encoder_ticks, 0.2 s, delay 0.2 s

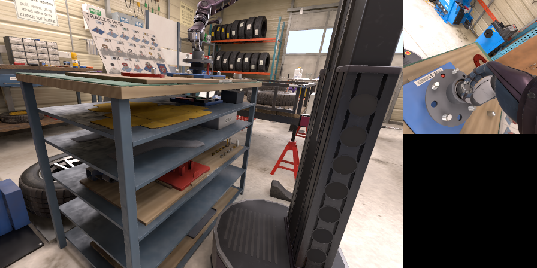R joints 87 54 -120 96 126 -39 -74, 439 -170 998, 0 -1 -100, 1 100 -1, 20, tips 11 24 103, 20 57 105, 4 56 104, -8 34 50, -18 33 45. Torso joints 829. Base. Camera 131 707 891, 28 -91 -30, -95 -31 5
3041,2660,688,3140,3481,1603,1210,20,11,24,103,20,57,105,4,56,104,-8,34,50,-18,33,45,829,0,0,2048

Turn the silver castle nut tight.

3178,2663,476,3269,3264,1882,1680,5,15,36,100,19,49,103,5,51,102,-8,35,48,-18,34,44,828,0,0,2048
